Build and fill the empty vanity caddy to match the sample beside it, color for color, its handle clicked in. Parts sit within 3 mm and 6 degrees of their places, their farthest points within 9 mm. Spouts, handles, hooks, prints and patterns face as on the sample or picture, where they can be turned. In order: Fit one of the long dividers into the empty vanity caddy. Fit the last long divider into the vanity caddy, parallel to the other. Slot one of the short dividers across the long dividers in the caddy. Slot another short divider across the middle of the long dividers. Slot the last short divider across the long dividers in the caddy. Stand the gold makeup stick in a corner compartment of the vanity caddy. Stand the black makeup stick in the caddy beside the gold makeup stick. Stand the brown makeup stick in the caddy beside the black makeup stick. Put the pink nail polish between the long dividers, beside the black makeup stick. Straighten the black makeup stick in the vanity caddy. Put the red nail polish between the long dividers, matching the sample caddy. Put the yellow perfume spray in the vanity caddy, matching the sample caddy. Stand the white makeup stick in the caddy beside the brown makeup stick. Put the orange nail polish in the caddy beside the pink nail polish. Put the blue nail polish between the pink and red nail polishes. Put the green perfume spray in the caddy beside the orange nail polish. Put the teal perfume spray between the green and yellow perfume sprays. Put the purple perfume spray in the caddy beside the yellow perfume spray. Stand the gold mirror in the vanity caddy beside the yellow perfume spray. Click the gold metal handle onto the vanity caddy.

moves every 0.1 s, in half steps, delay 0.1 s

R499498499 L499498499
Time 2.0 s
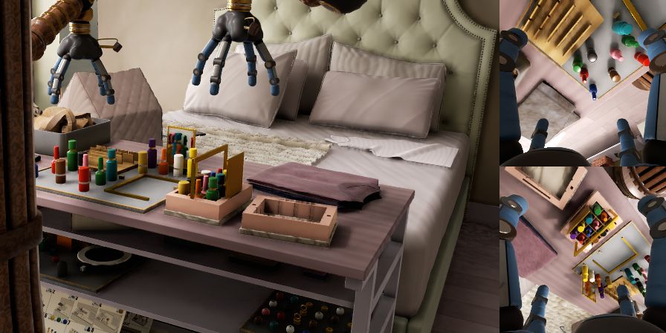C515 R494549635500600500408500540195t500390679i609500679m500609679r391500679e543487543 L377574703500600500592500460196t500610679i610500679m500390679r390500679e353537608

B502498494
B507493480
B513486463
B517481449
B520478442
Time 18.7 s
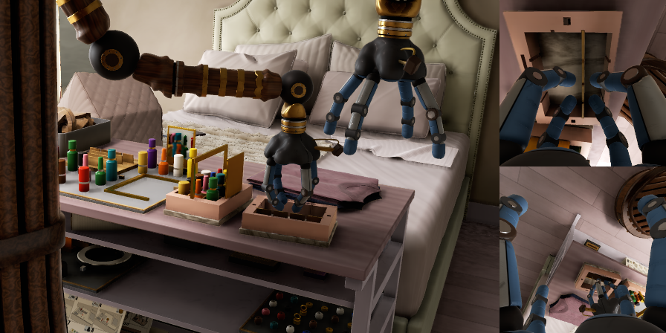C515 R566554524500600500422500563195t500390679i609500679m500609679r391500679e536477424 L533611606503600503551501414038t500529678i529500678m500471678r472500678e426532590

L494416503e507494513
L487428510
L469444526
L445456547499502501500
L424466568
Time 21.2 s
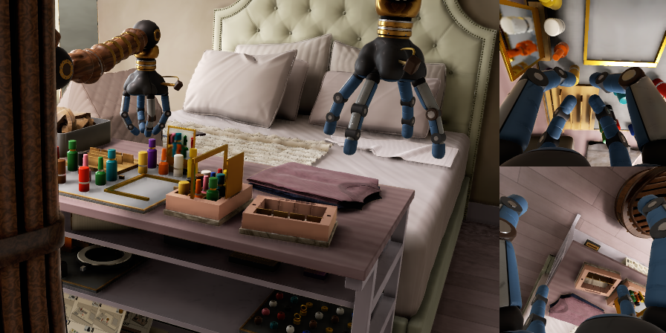C515 R566554524500600500422500563195t500390679i609500679m500609679r391500679e536477424 L421598707501600500540499409036t500528679i528500679m500472679r472500679e385542612

L407534585501502501500
L414536578501502501500
L425536567
L442538552503502500500
L458538537
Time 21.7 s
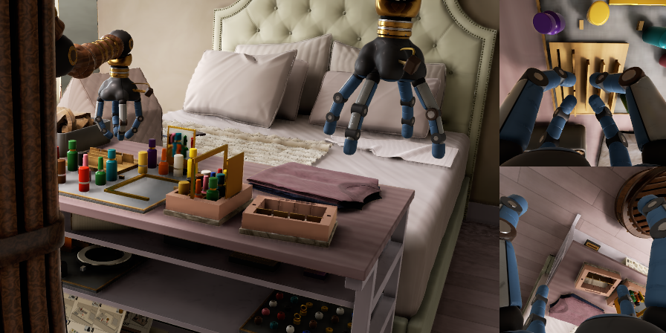C515 R566554524500600500422500563195t500390679i609500679m500609679r391500679e536477424 L398608728501600499539499408036t500528679i528500679m500472679r472500679e382535627

L473534524
L486526511
L496516504
hold
hold
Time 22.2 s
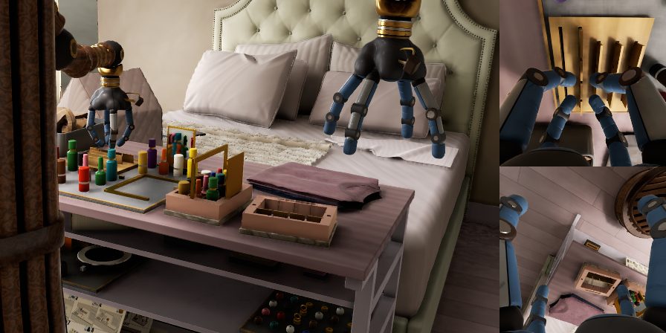C515 R566554524500600500422500563195t500390679i609500679m500609679r391500679e536477424 L393616733501600500538499408036t500528679i528500679m500472679r472500679e381534630

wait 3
L497500500
hold
L499500499
L499500499
hold
hold
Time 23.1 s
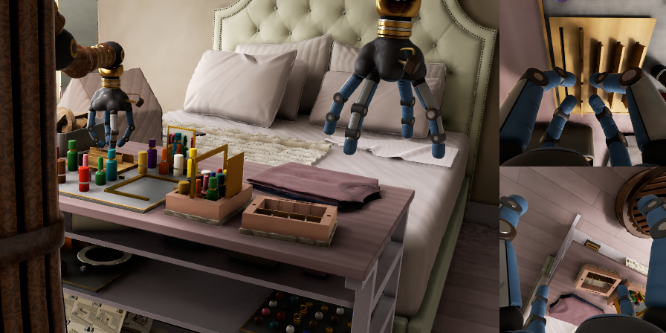C515 R566554524500600500422500563195t500390679i609500679m500609679r391500679e536477424 L394616733500600500538500408036t500528679i528500679m500472679r472500679e381534630

L499514501500502500500t500495500i495500500m500504500r506500500
L499526501
L499528501t500495500i495500500m500505500r506500500
L499524501t500495500i495500500m500505500r506500499
L499516501t500495500i495500500m500505500r506500500
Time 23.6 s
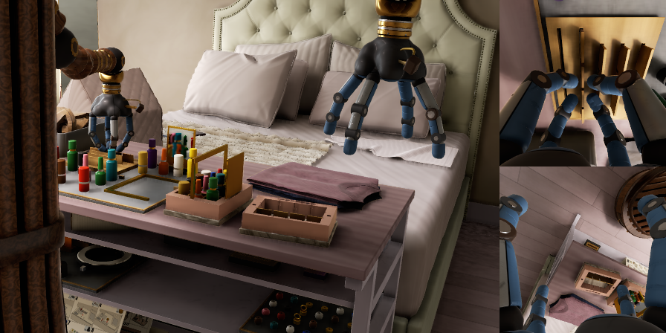C515 R566554524500600500422500563195t500390679i609500679m500609679r391500679e536477424 L394622733500600500537500407026t500522679i523500679m500477679r479500679e382533632

L499508501t500495500i495500500m500505500r506500500
Lt500495500i494500500m500505500r505500500
Lt500495500i494500500m500505500r506500500
Lt500495500i494500500m500505500r506500500
Lt500495500m500505500r506500500
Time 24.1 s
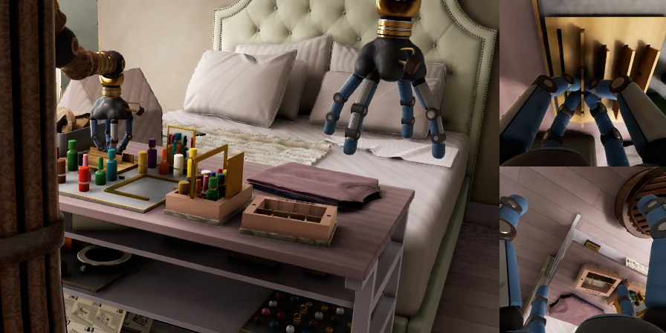C515 R566554524500600500422500563195t500390679i609500679m500609679r391500679e536477424 L394623734500600500537500407012t500514679i516500680m500483679r486500680e382533632

Lt500500499i499500499m500503500r501500499
Lt500489493i481501489m500517490r519499489
Lt500478484i466501475m499532476r534499474
L499490501t500470478i457501464m499541465r544499463
L499476501i459502466m498538468r542499464
